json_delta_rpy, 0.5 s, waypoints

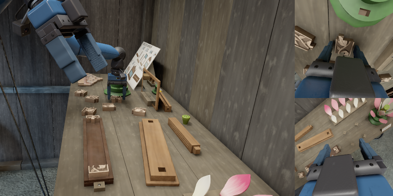R 439 -279 329, 56 -10 -82, -17 -98 0, 94. L 407 469 25, 0 0 -100, 98 21 0, 68. Base. Camera 543 -712 423, 2 95 -31, 100 0 8

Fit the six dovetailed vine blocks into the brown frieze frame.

{"right": {"position": {"x": -0.4, "y": -0.2, "z": 0.1}, "rotation": {"roll": -0.2, "pitch": 0.3, "yaw": 0.3}}, "left": {"position": {"x": 0.4, "y": 0.2, "z": -2.3}, "rotation": {"roll": 0.1, "pitch": 0.0, "yaw": -0.6}, "grip": 0.30}}
